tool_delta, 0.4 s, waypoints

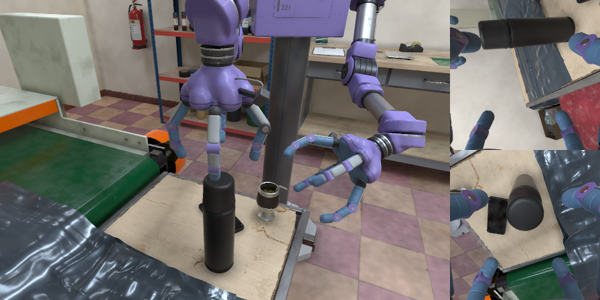R -12 290 513, 0 100 -1, -100 0 6, 129, tips 0 -74 179, 74 0 179, 0 75 179, -75 0 179. L 199 394 546, -89 36 -28, 3 66 75, 149, tips 0 84 178, 84 0 179, 0 -84 179, -84 0 179. Camera 619, 0 49 87, 100 -1 0

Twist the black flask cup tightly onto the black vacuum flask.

done
